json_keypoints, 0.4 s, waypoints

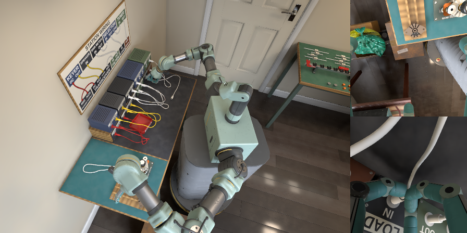R 421 -610 21, 46 -17 -87, 25 97 -5, 0, tips 0 -10 133, 2 1 132, -4 6 132. L 457 281 311, 0 0 -100, 0 -100 0, 142, tips 0 82 147, 71 -41 147, -71 -41 147. Base. Camera 353 513 1190, -7 -56 -83, -100 5 5
{"right": {"points": [365.6, -589.9, 125.8, 418.8, -619.7, 22.0, 423.9, -600.4, 21.0], "thumb": [0.0, -10.4, 133.5], "index": [1.5, 0.6, 132.1], "middle": [-3.7, 5.8, 131.9]}, "left": {"points": [457.2, 281.0, 430.6, 457.1, 199.9, 310.7, 456.9, 362.0, 310.6], "thumb": [0.0, 82.0, 146.6], "index": [71.1, -41.0, 146.5], "middle": [-71.1, -41.0, 146.5]}, "base": [0.0, 0.0, 0.000]}

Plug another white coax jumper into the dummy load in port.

{"right": {"points": [365.1, -590.1, 125.0, 417.0, -626.6, 21.7, 425.6, -593.5, 20.0], "thumb": [0.0, 7.6, 119.3], "index": [-19.4, -11.4, 110.1], "middle": [13.6, -7.7, 111.9]}, "left": {"points": [457.9, 281.2, 430.4, 457.7, 199.9, 310.5, 457.5, 362.0, 310.2]}, "base": [0.2, -0.1, 0.000]}
